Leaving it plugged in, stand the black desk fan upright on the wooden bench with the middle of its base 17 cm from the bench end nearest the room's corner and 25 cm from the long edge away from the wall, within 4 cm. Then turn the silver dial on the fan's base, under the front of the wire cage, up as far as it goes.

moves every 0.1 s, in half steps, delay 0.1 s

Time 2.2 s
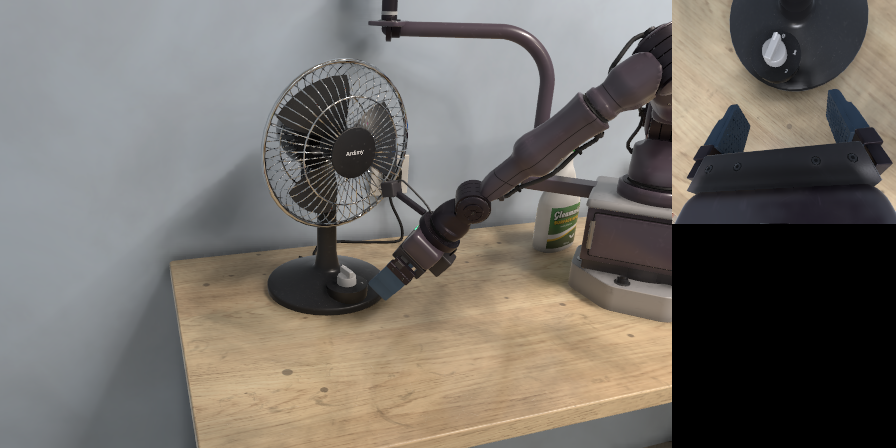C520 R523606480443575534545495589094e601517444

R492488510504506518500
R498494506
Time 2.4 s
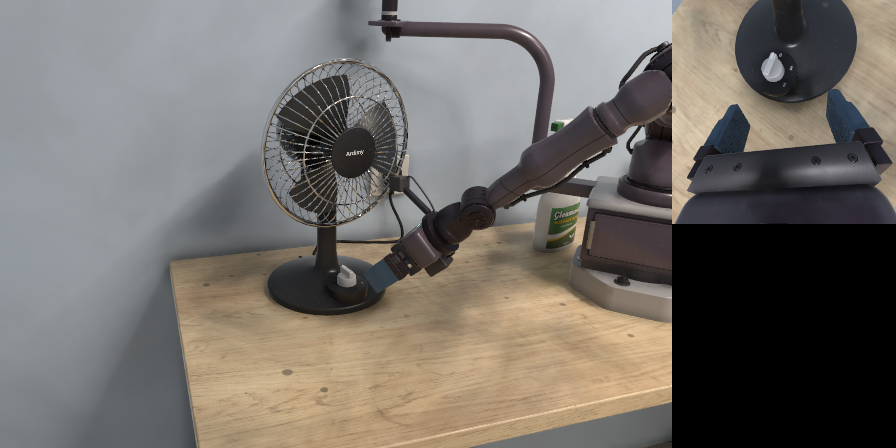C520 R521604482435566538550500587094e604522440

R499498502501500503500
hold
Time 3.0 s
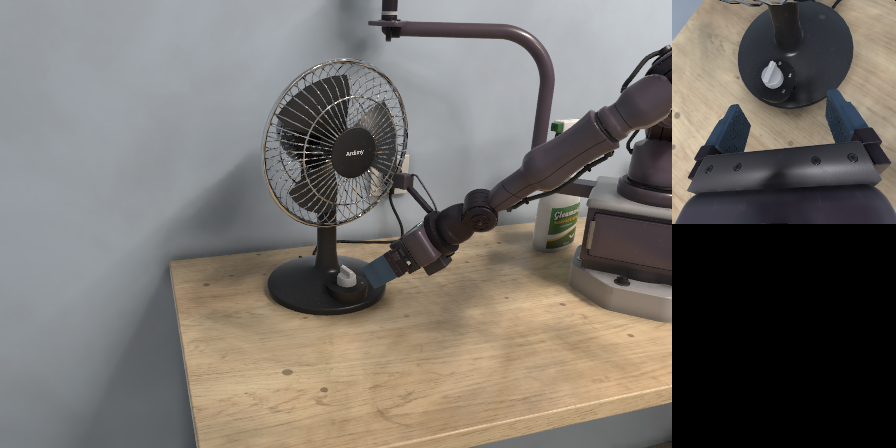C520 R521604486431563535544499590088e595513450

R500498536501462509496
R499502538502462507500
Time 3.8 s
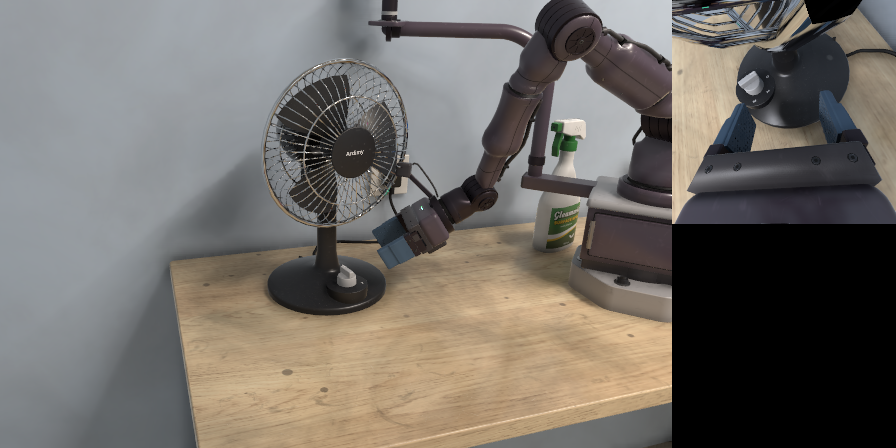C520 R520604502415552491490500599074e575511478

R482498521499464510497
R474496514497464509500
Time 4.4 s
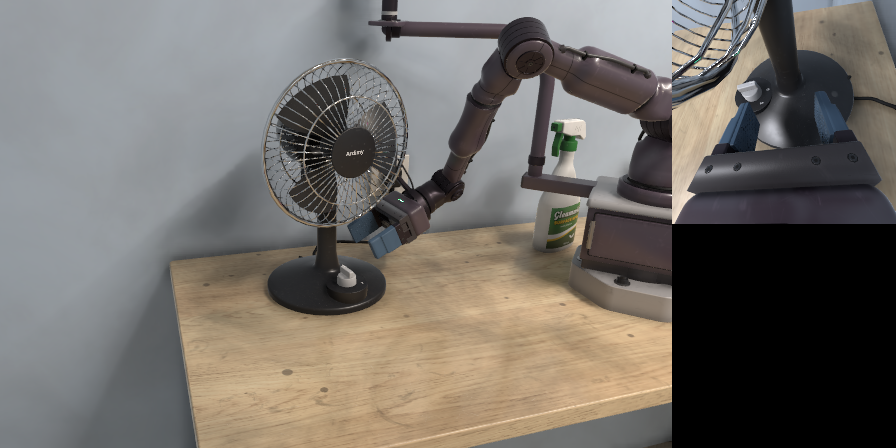C520 R512603506420543458454500589068e569519490

R442496484492466510497
R447496475492472510500
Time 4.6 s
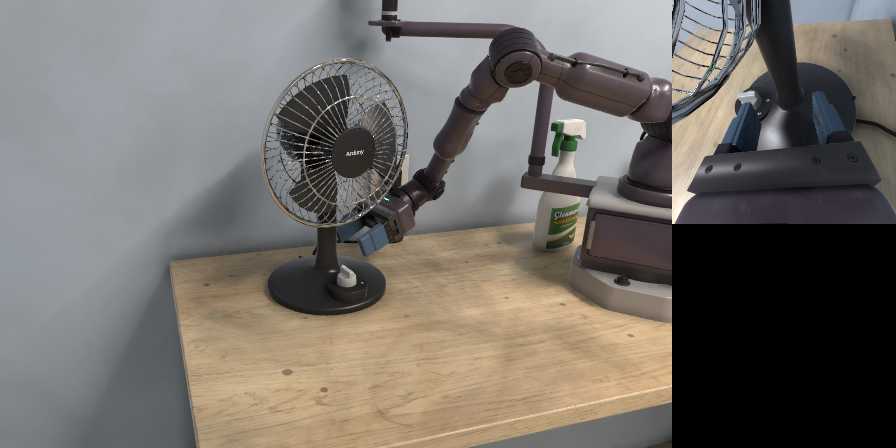C520 R506602505425538446442500582064e567523494

R456496469493480508500
R466496471495488507500
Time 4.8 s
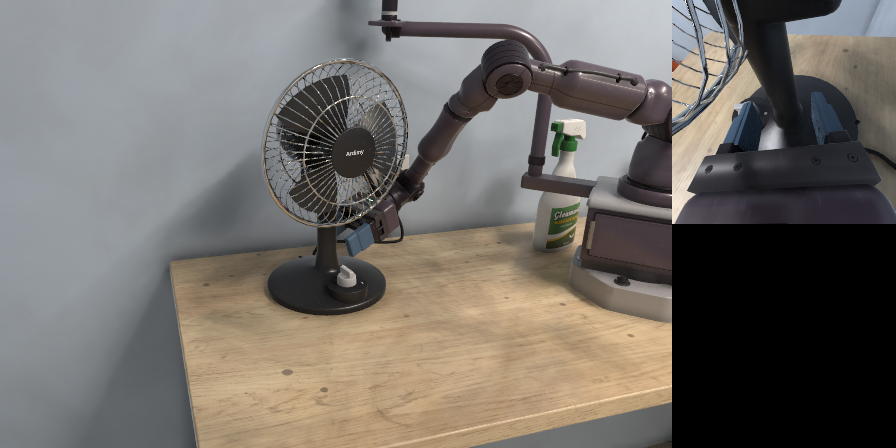C520 R500602503430534437433500574061e565527497

R476498477497492503500
R488500487497496501500
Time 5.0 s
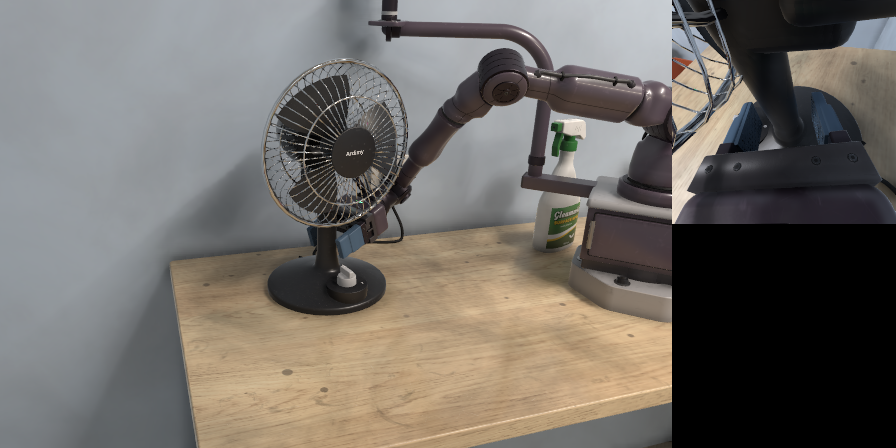C520 R496601499433531433429500571061e564530497

hold
hold
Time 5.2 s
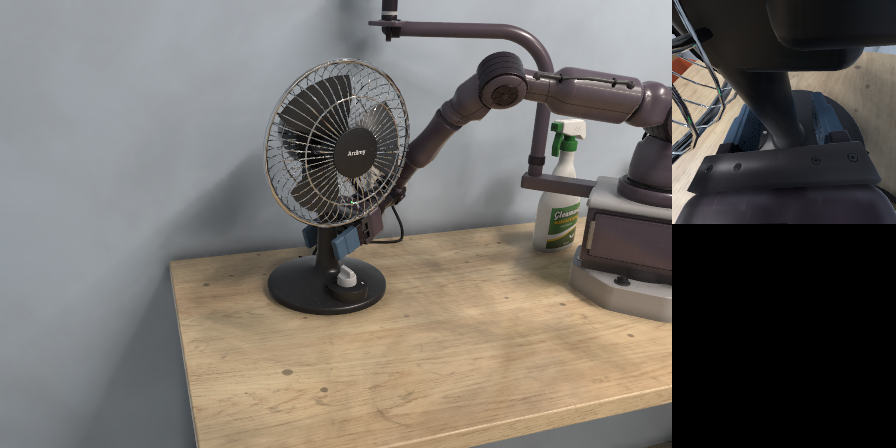C520 R494601498434531431428501569061e564531498

R499498497499500502460
R499498497499500502460
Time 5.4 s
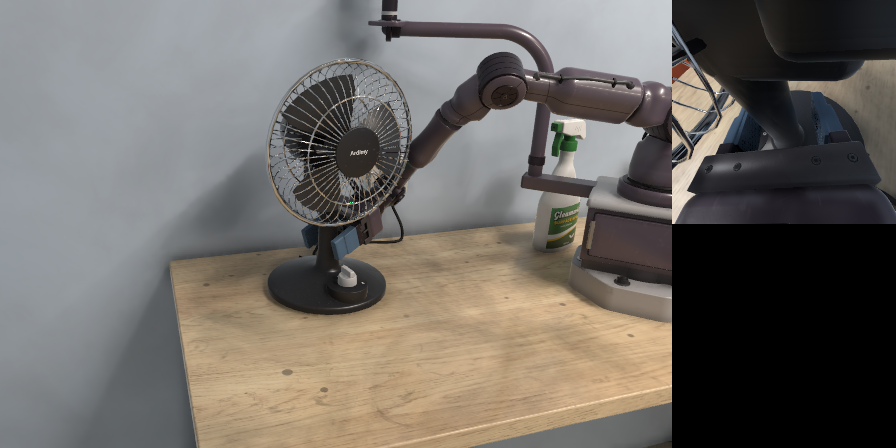C520 R494601498434531431428500569061e564531497

R499500497499500502460
R498500499499500502464
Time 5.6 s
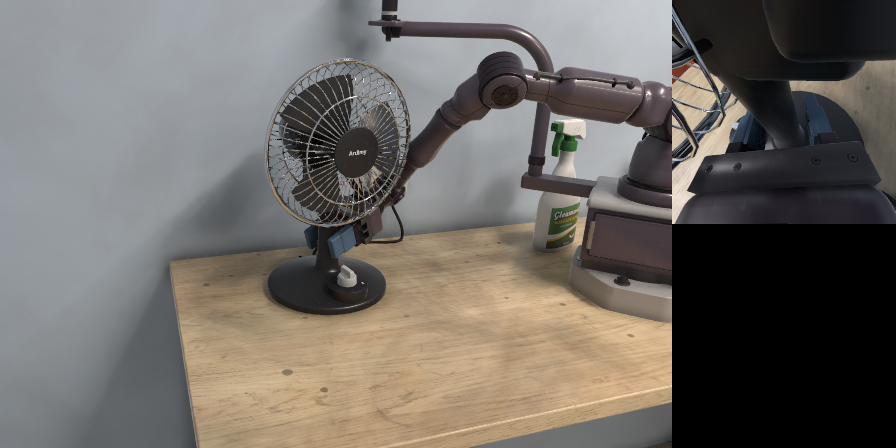C520 R494601498434531431428500569033e564530497

hold
R499490502
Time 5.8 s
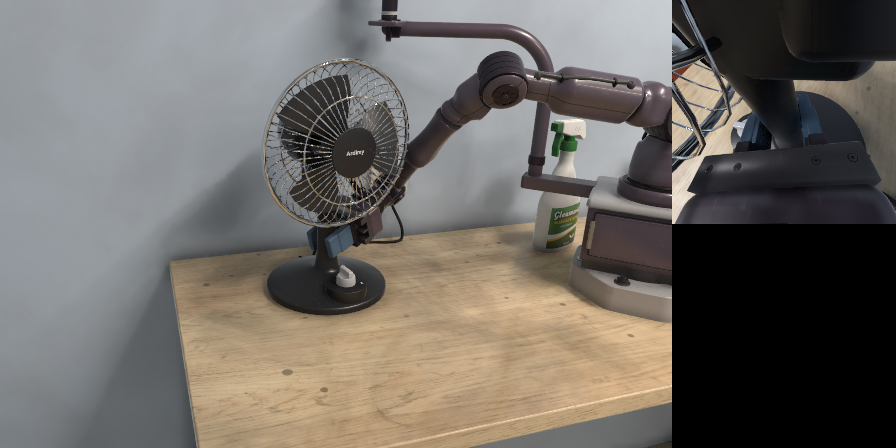C520 R494601498434531431428500569034e564530497

R499478502
R499462504
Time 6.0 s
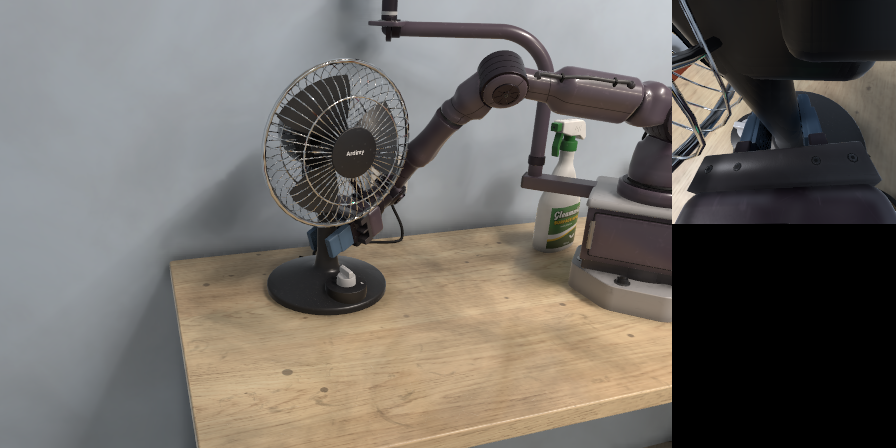C520 R495601497434532431428500569034e564530497

R495450502
R497456501
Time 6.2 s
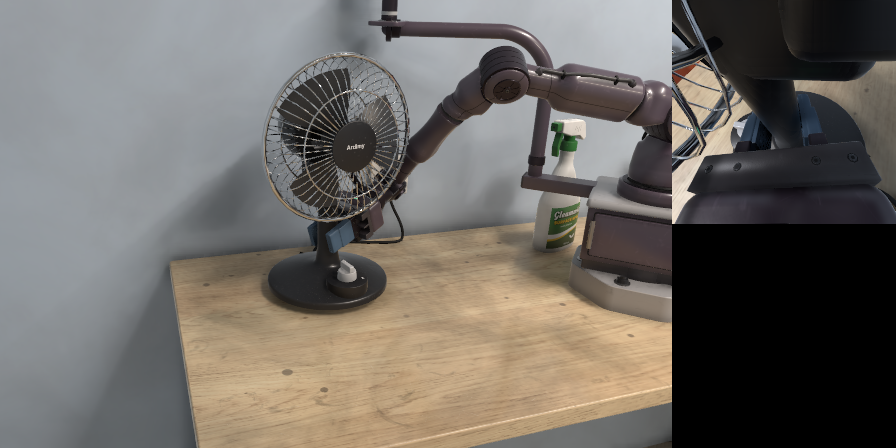C520 R495598498434531431428500569034e565529497

hold
hold
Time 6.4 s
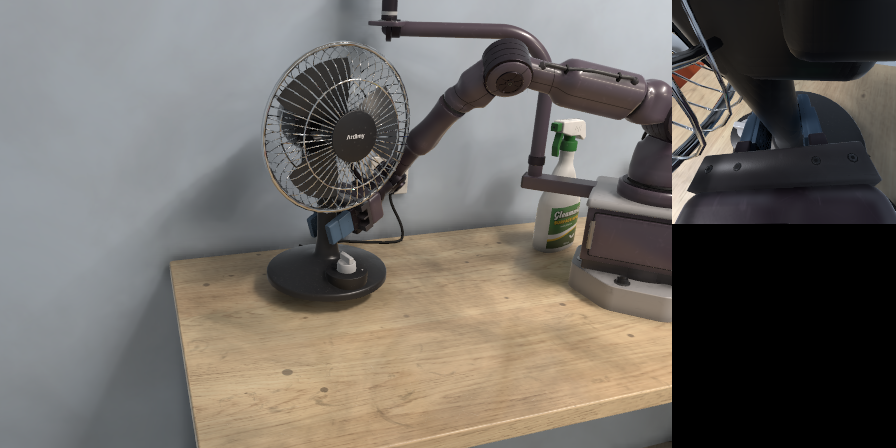C520 R494595498434531431428500569034e566525496

hold
hold
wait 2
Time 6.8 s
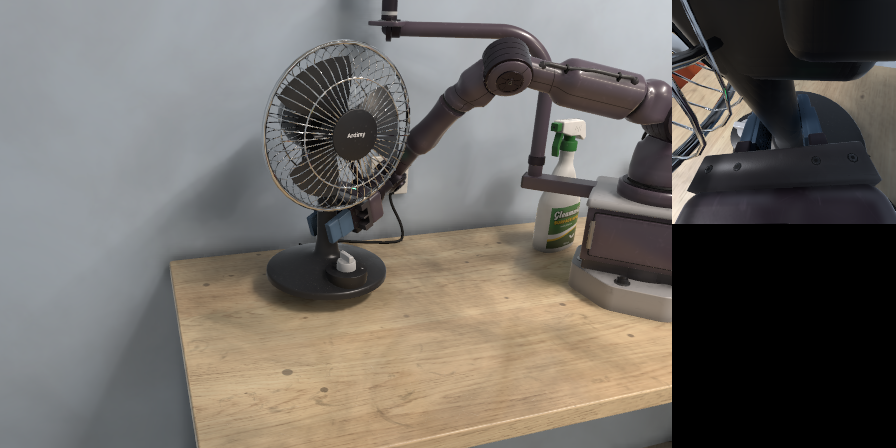C520 R494594498434531431428500569034e566525497

R497490501
hold
hold
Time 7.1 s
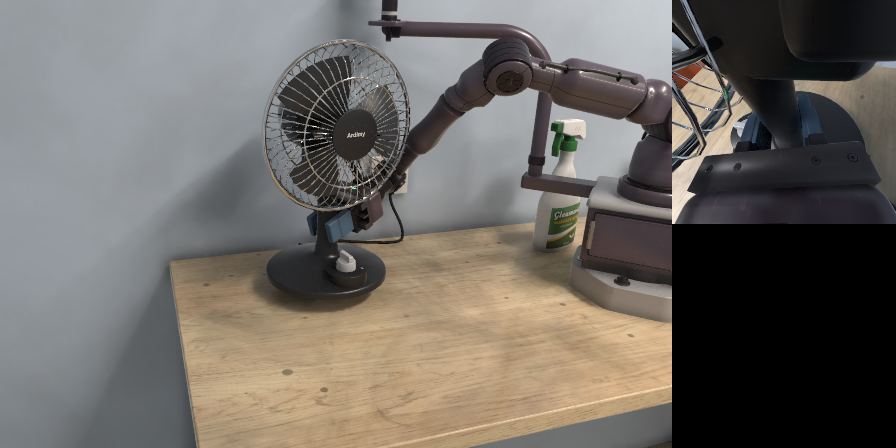C520 R494594498434531431428500569034e566525497

R502494501
hold
R500494489497496501500
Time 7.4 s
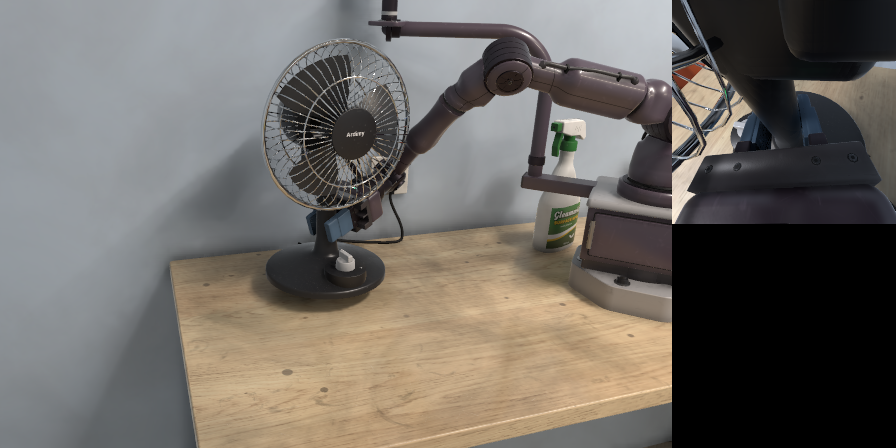C520 R494594498434531431428500569034e566525497

R497492471497488501500
R496492452500478500500e497516484
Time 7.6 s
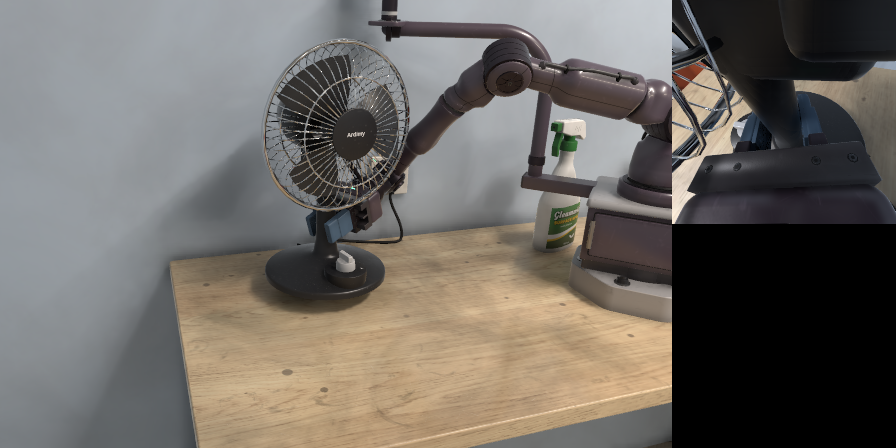C520 R494594495437530428425500566034e565526496

R495492437502470501500
R494494428499466502500
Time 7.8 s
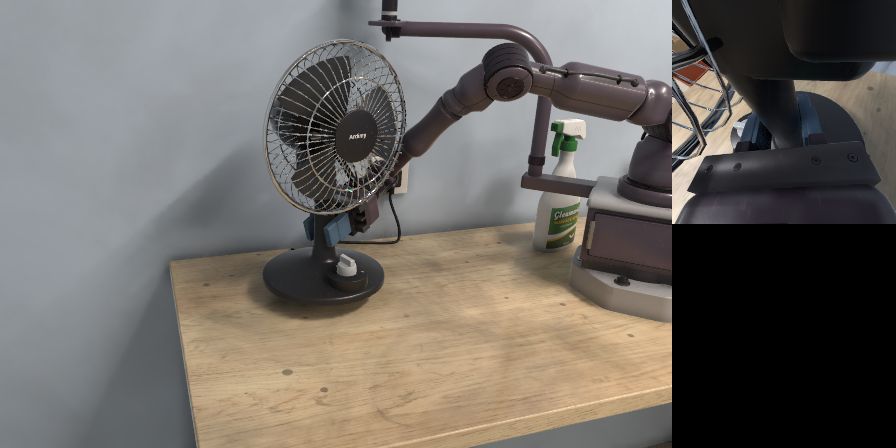C520 R493594490443531424420500560034e565527495

R495492426497466501500
R494492428497466501500
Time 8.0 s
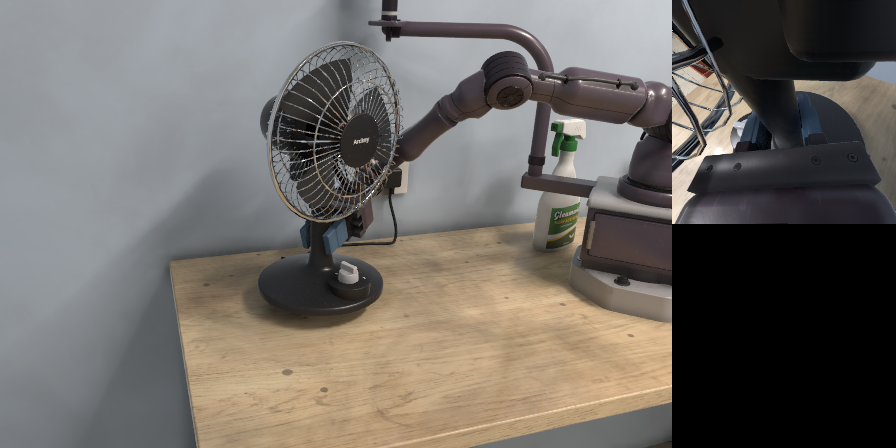C520 R493594480457531415411501546034e565532493

R493490425499466504500
R495492426499466504500
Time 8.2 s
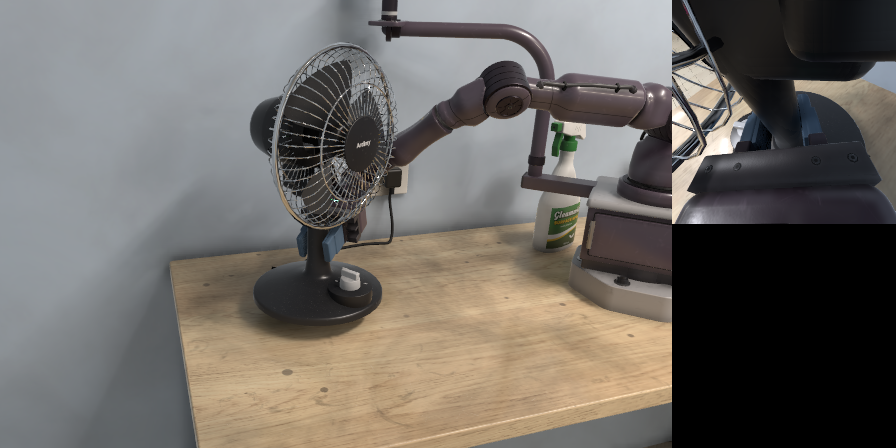C520 R492594472468531411406500534034e564536492

R492490427497466501500
R492498438497470501500
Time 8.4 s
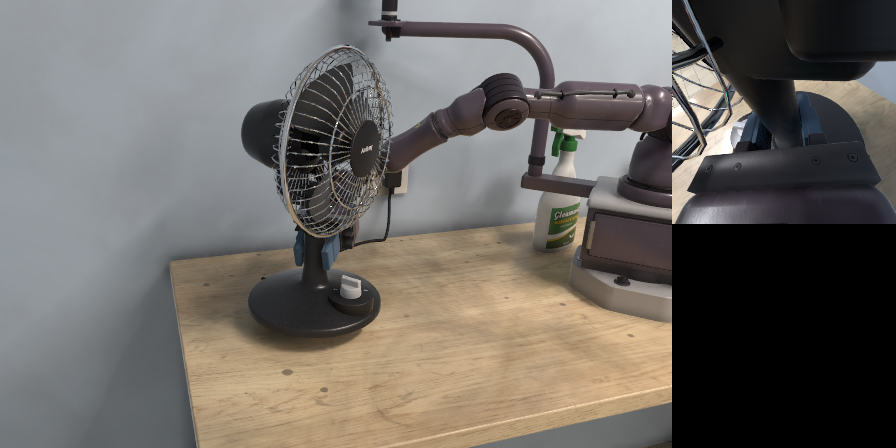C520 R491595464480531407402501521034e564541492

R493506453497478503500
R497514471496486505500
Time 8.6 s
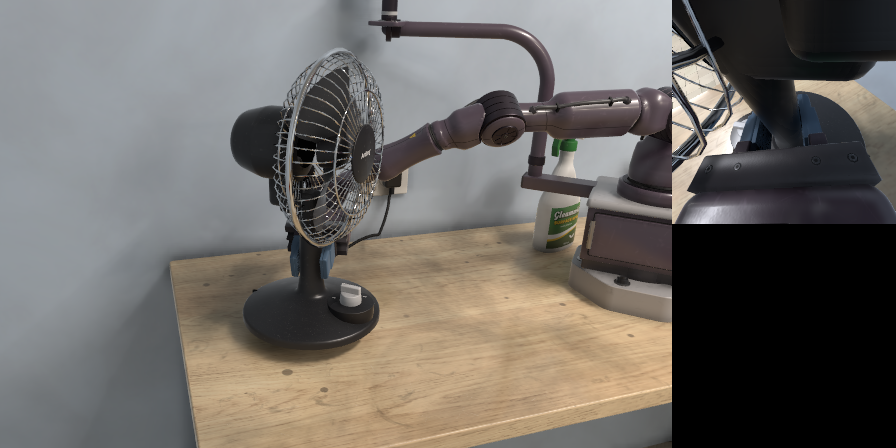C520 R491596459488532406401501513033e564548494

R498518487
R499516496
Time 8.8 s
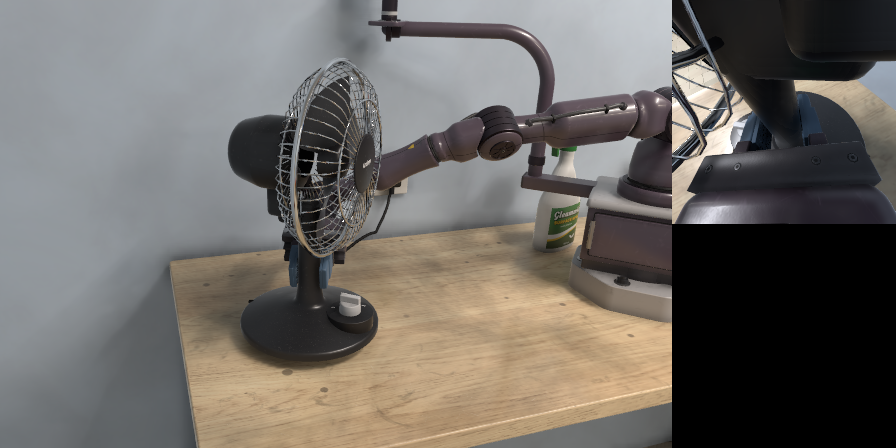C520 R491599458490532406401500510033e564553495

R499510497
R498506495496498501527
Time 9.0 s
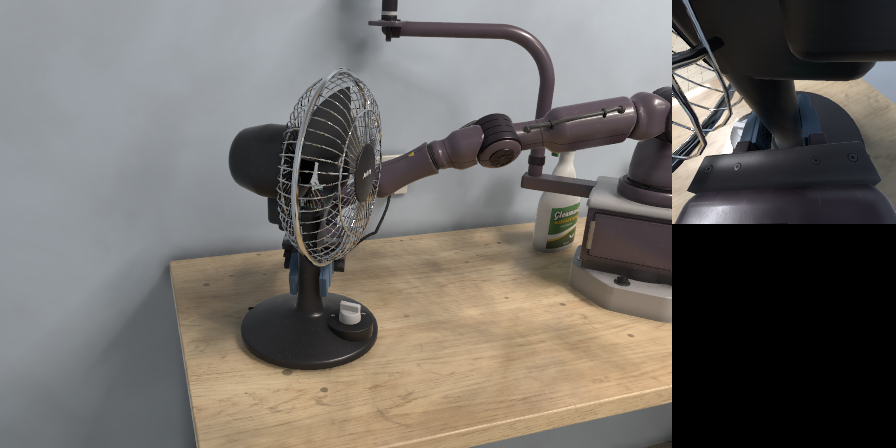C520 R491601458490532406401500511033e564555496

hold
R503504497
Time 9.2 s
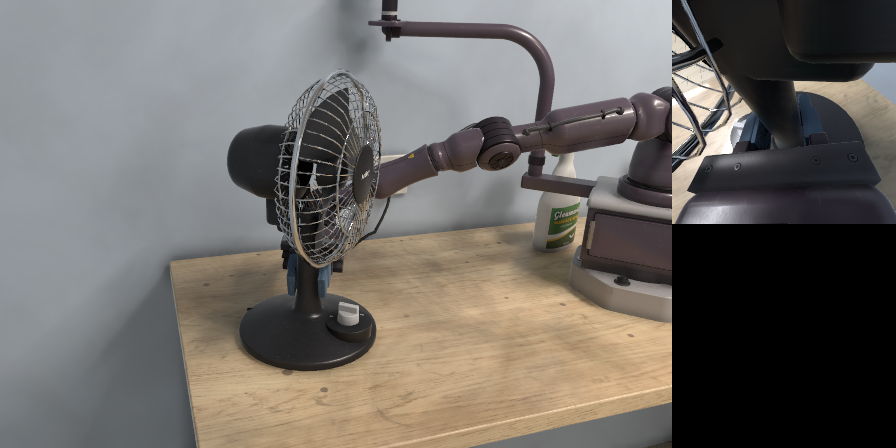C520 R490600457490531406401500511057e564556497

hold
hold
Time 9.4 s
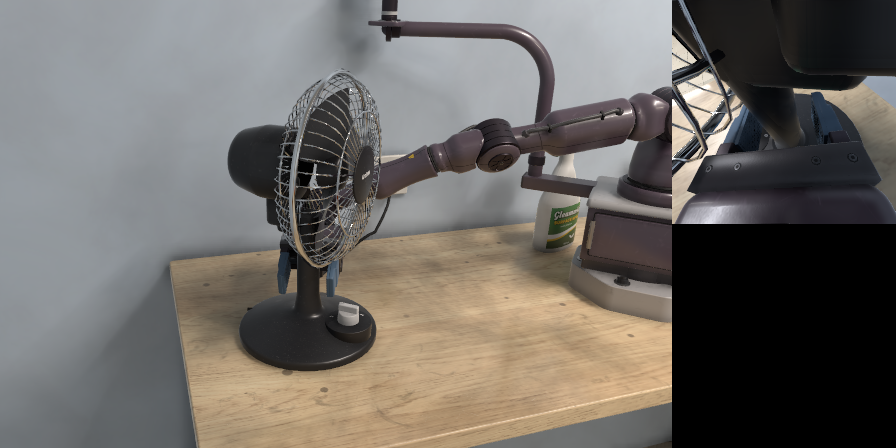C520 R490600457491531405400500510060e564556497

hold
R507512517500504500500
R508512537504510499500
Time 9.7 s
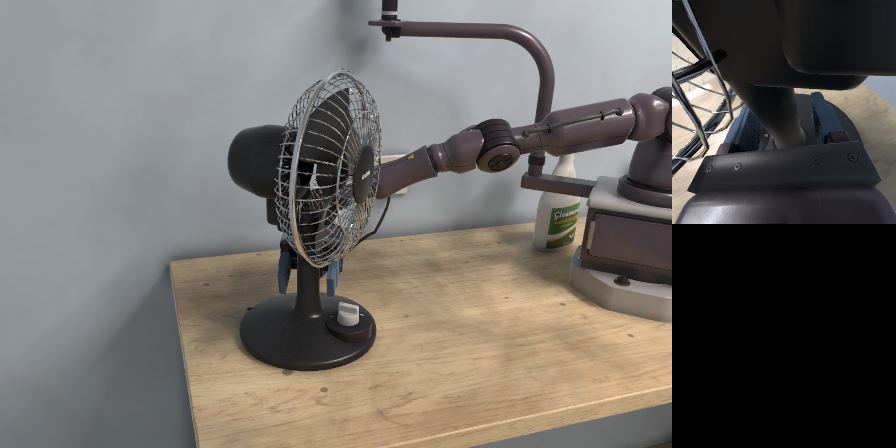C520 R490600457490531405401500510060e564555497

R516512550509516499500
R527510554511520498500
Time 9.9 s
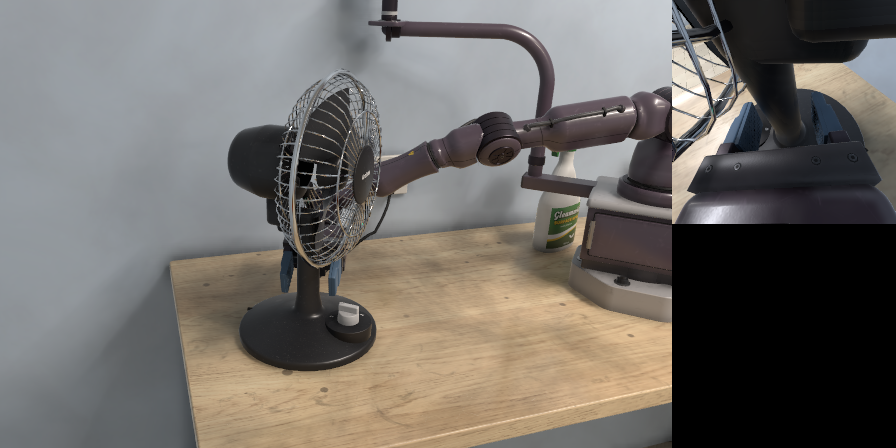C520 R491601461487532406401500513060e564552496

R540510548512522496500
R548512543515524495500
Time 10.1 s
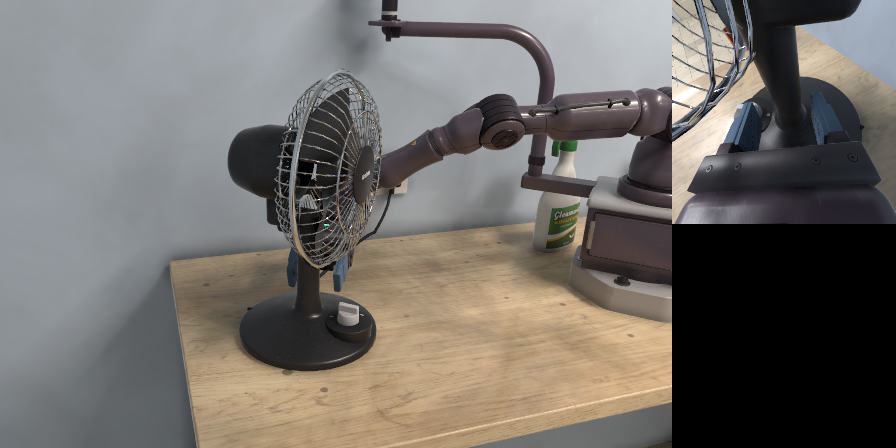C520 R495602468479537409403500523060e564540490

R551512529515524495500
R552510514515524495500
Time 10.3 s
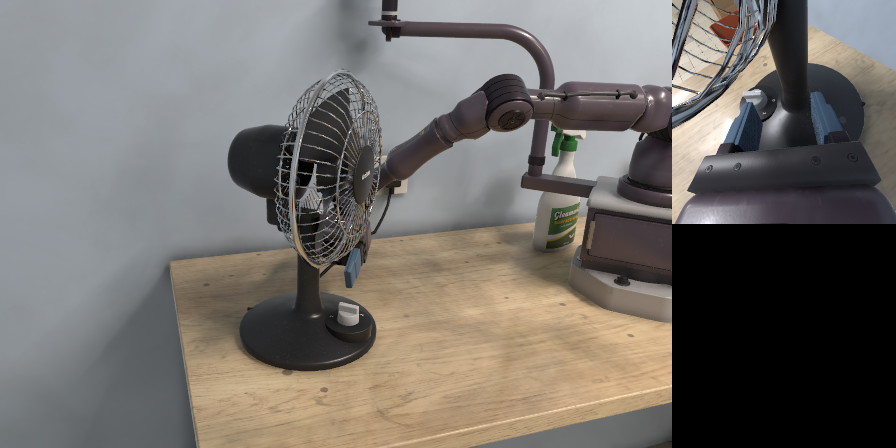C520 R500603472471542414405500532060e566533486

R549510494513526494500
R542512477511526493500
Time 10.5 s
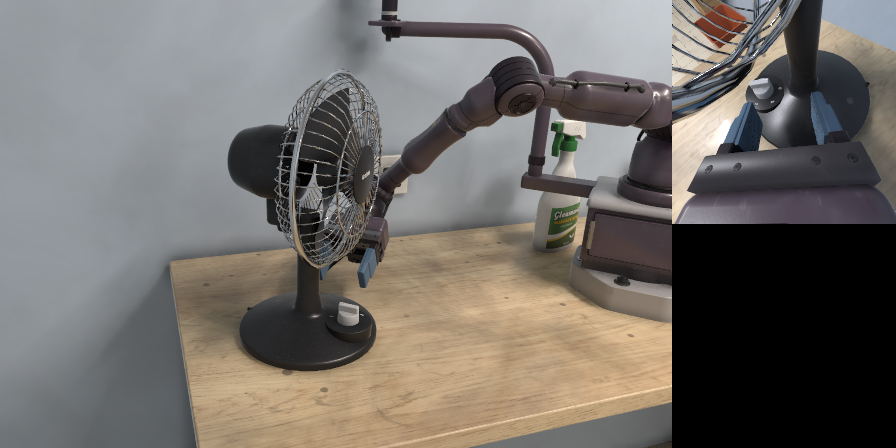C520 R504604472466545418408500538060e567530484

R532514465510524495500
R522512461508522496500e528478451
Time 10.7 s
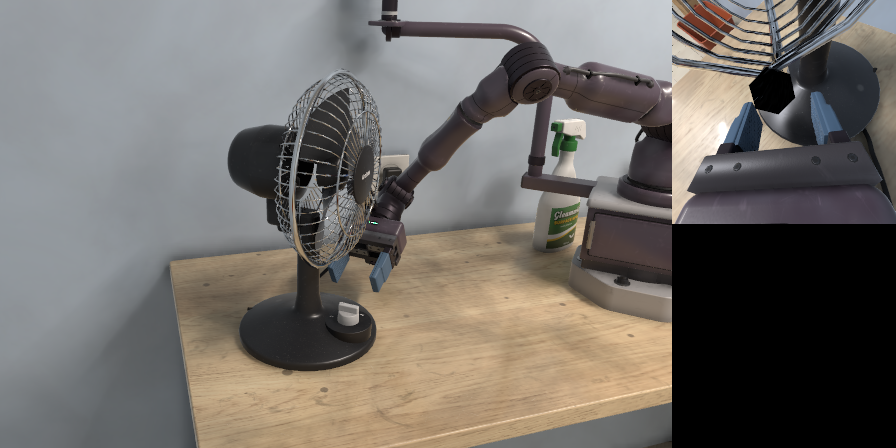C520 R510605469457550425413500549060e571523476

R514508473503514497500
R506504489
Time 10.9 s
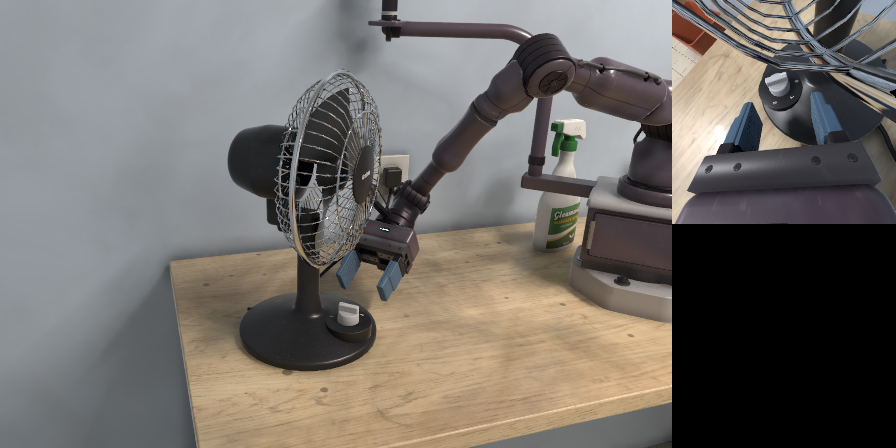C520 R512606465452552429417500556060e574522472

hold
R500500500
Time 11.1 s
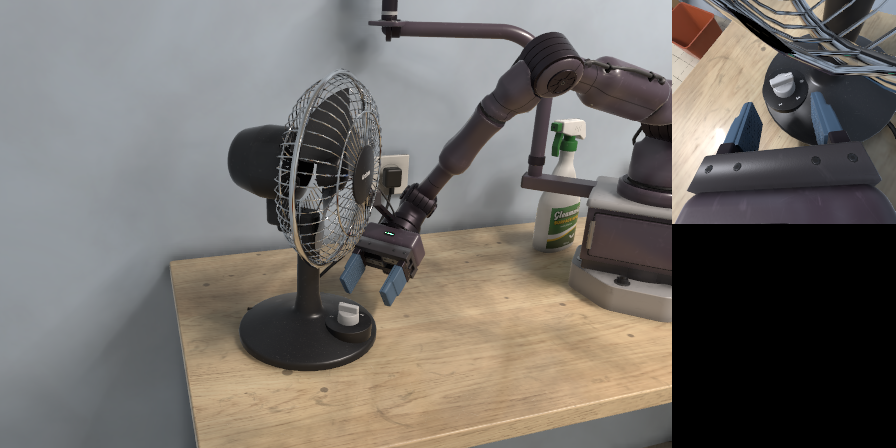C520 R512607465452553430418500557060e574522472

hold
hold
hold
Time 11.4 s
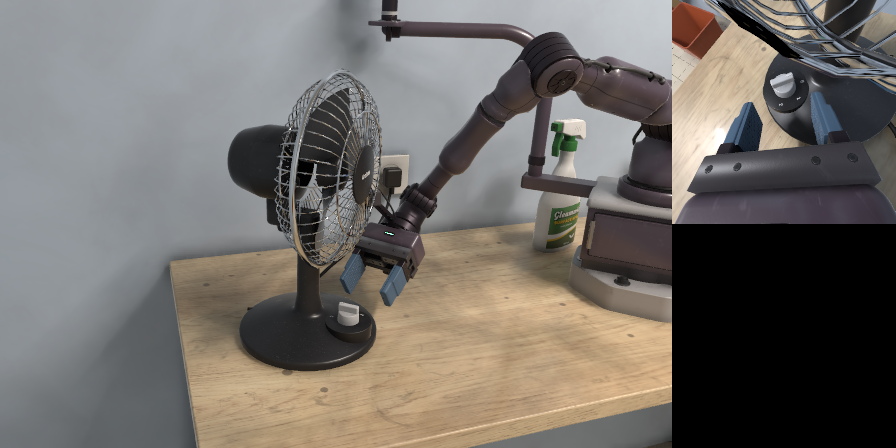C520 R512607465452553430417500556060e574522472

R500502500
hold
hold
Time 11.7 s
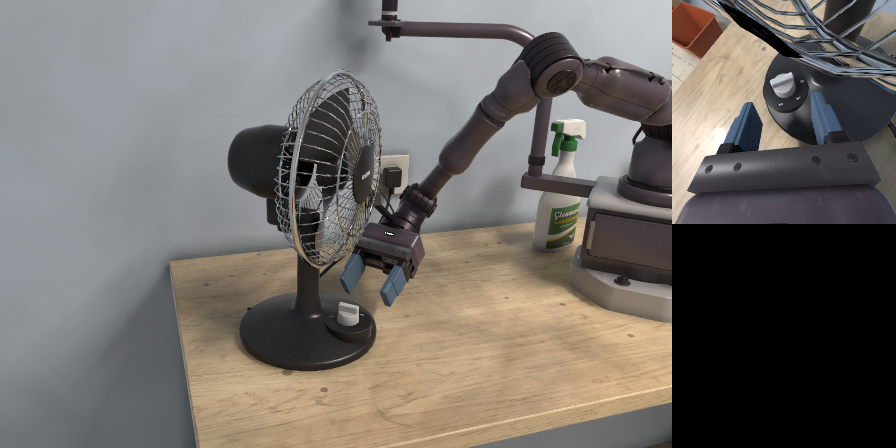C520 R512607465452553430417500556060e574522472

hold
R488504485500500500497
R477510470499500502500
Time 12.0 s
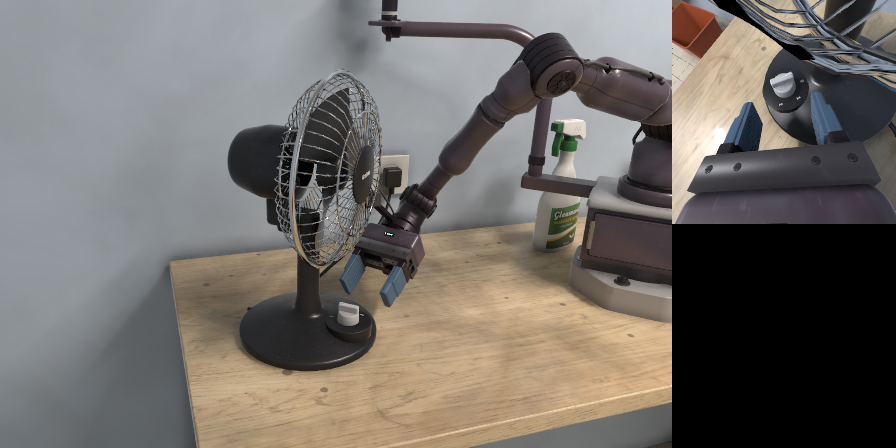C520 R512607464452553430417500556060e573523472

R473510463497500501497
R475508463497500501495
